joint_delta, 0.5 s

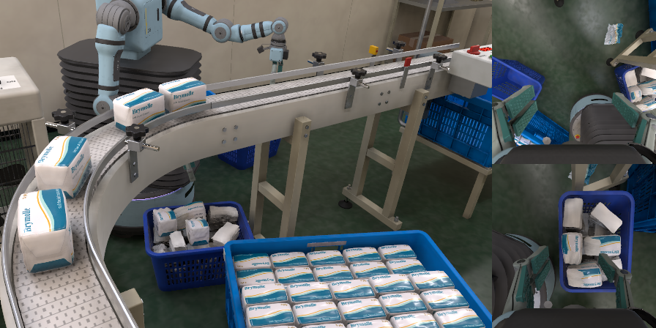R joints -8 13 102 18 -79 -22, 321 -248 413, 24 11 -97, 41 -91 0, 84. L joints 64 0 43 0 -108 0, 552 212 648, 0 0 -100, 0 -100 0, 120. Torso joints 68. Camera 750 -1634 1304, -14 85 -50, 98 19 7

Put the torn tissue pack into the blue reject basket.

done
